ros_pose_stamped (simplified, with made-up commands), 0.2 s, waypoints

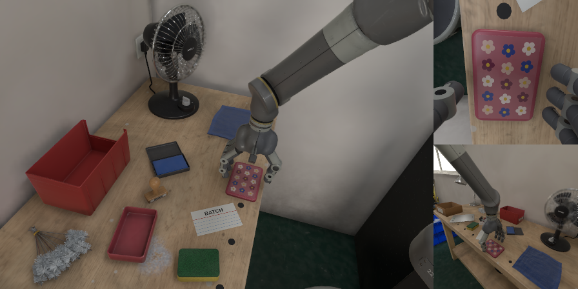R 347 -454 49, 3 -2 -100, 85 -52 3, 101, tips 0 -63 176, 30 61 178, 0 61 178, -30 61 179. Camera 635 71 660, -24 -71 -66, -96 26 8
pose: {position: {x: 0.3473, y: -0.4541, z: 0.0495}, orientation: {x: 0.872, y: 0.490, z: 0.007, w: 0.014}}
gripper: {position: 0.1011}
thumb: {thumb_x: 0.0000, thumb_y: -0.0634, thumb_z: 0.1760}
index: {index_x: 0.0303, index_y: 0.0611, index_z: 0.1784}
middle: {middle_x: 0.0000, middle_y: 0.0610, middle_z: 0.1780}
ring: {ring_x: -0.0303, ring_y: 0.0606, ring_z: 0.1785}

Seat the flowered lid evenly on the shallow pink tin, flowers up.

pose: {position: {x: 0.3486, y: -0.4549, z: 0.0463}, orientation: {x: 0.872, y: 0.490, z: 0.007, w: 0.014}}
gripper: {position: 0.1016}
thumb: {thumb_x: 0.0000, thumb_y: -0.0638, thumb_z: 0.1766}
index: {index_x: 0.0303, index_y: 0.0615, index_z: 0.1784}
middle: {middle_x: 0.0000, middle_y: 0.0613, middle_z: 0.1785}
ring: {ring_x: -0.0303, ring_y: 0.0610, ring_z: 0.1785}
